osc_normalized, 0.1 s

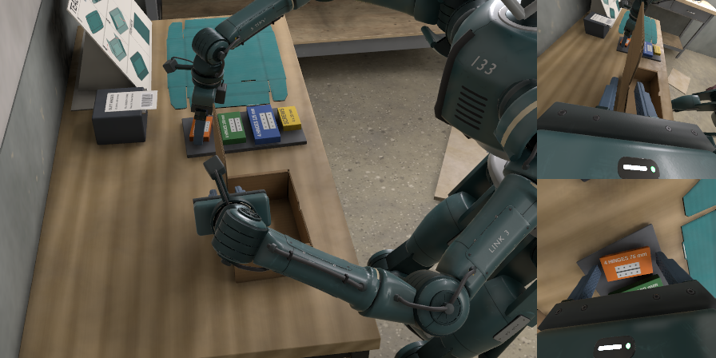R 589 -308 28, 17 -5 -98, -18 -98 2, 97. L 558 142 202, 4 -90 -43, -100 -5 1, 30. Base. Camera 586 1024 970, -8 -76 -64, -99 12 -2

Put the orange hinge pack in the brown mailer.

[0.000, 0.000, 0.000, 0.000, 0.000, 0.000, -0.67, -0.001, -0.042, -0.019, 0.000, 0.000, 0.000, 0.46, 0.000, 0.000, 0.000]
